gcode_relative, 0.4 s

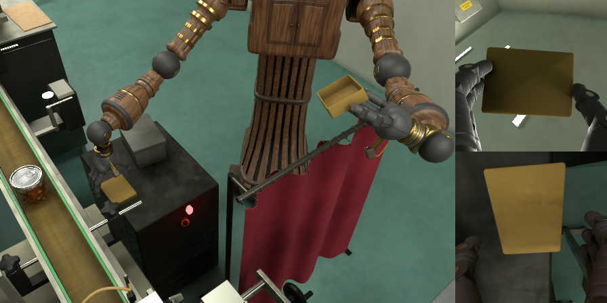R 570 -585 44, 0 1 -100, 71 -70 -1, 125, tips 0 -72 145, 23 71 147, 0 70 147, -23 71 147. L 750 99 627, -4 -91 42, 93 12 35, 105, tips 0 59 146, 23 -54 148, 0 -63 147, -23 -87 142. Camera 1470 -81 1171, -70 -7 -71, -12 99 2

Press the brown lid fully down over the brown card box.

T1 G91 G1 X-0.5 Y-0.3 Z-2.9 A-0.2 B0.0 C0.0 S124.8
T2 G91 G1 X0.0 Y0.0 Z0.0 A0.0 B0.0 C0.0 S90.3
